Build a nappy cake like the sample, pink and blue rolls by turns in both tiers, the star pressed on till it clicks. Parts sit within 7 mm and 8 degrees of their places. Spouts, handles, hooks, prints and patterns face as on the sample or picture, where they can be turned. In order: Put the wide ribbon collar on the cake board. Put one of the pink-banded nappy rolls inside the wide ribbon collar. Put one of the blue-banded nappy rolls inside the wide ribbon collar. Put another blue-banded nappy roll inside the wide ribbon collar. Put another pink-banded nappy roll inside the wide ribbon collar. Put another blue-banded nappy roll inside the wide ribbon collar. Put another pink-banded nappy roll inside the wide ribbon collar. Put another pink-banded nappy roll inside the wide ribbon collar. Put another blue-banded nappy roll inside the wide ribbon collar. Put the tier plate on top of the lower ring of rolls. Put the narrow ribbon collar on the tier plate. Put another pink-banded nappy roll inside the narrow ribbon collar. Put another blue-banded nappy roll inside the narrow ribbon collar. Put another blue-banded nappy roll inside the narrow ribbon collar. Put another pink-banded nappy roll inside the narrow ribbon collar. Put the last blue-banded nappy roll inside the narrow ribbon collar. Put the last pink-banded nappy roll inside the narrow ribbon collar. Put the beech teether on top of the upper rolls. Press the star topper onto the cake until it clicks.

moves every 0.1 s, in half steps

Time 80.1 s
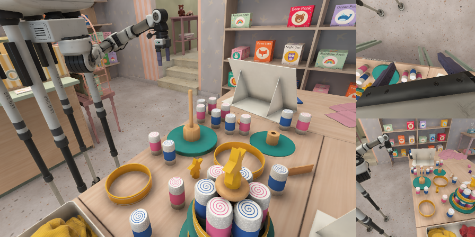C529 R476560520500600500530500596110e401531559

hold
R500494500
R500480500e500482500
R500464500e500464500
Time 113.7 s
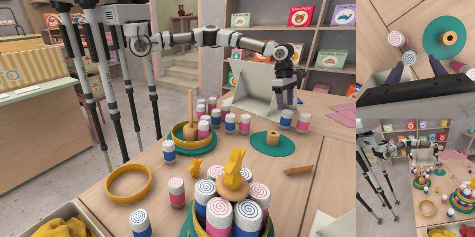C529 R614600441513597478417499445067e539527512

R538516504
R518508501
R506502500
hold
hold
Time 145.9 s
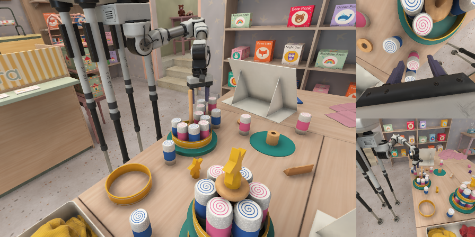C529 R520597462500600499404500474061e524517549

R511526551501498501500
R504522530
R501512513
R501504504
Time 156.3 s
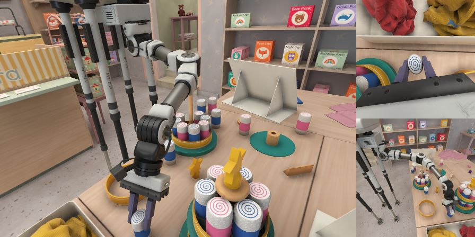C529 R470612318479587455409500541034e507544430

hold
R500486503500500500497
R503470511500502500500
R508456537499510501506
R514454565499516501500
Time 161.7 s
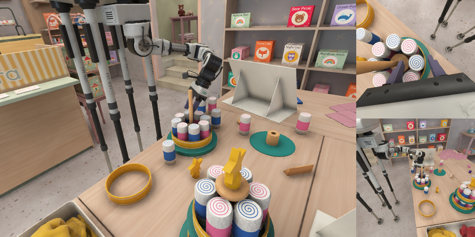C529 R505598442451586487474500597061e528550539

R548460497499482504500
R578464496499472504500
R599470489499466504500
R606476479499466504506
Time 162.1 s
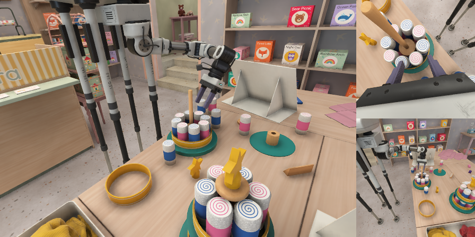C529 R522591440453585476455500589061e528547541

R608490469499464504500
R606500459497464503500
R603512451497464503500
R602522447497464503500
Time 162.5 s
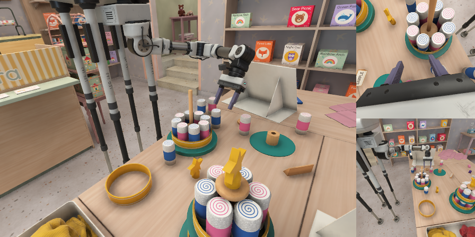C529 R544592432458583463434499575067e531547536

R598530445496464501500
R598534445496464501500
R599538449496464501500
R601540454496464501500
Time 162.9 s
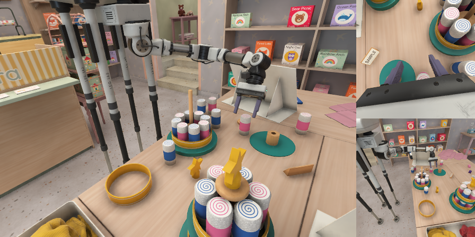C529 R565599421467581452417499556067e534550525

R602542461496464501500
R602542466496464501500
R596542472497466500500
R584538476496470499500
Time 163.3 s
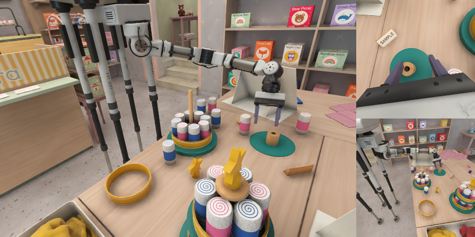C529 R583606416477580444407499536067e536553514

R562530483496480499500
R538524490499490499500
R518514496
hold
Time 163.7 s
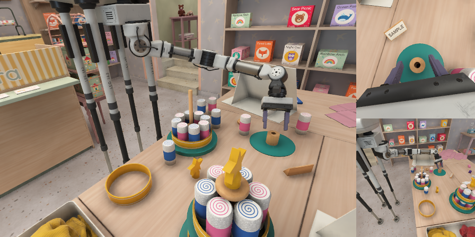C529 R593611413483579441404500527067e536555508

hold
hold
Re501492501
R499500499e506474503
R500500497e510456501
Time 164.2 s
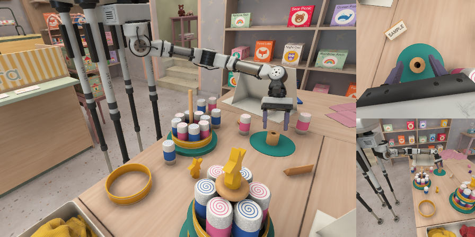C529 R593611413483579441404500527067e537553508

Re511446500
Re510450496
R500498500e506452497
Re507454490
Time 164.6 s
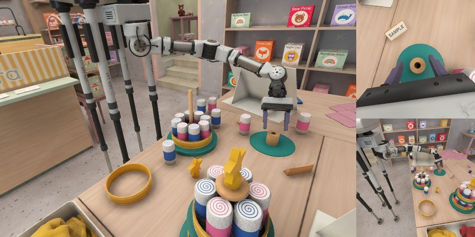C529 R593611413483579441404500527067e539542507

hold
Re501484496
hold
hold
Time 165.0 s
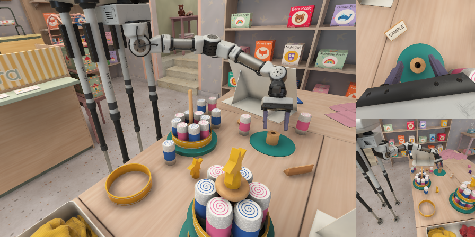C529 R593611413483579441404500527067e540538506

hold
R500514500
R499528501500498500500
R499542501
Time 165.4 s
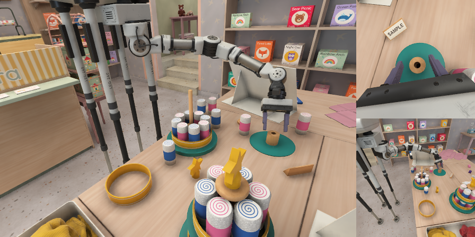C529 R593614413484579441404500527067e540539506

R500546500
R500544500
R500536500
R500526500
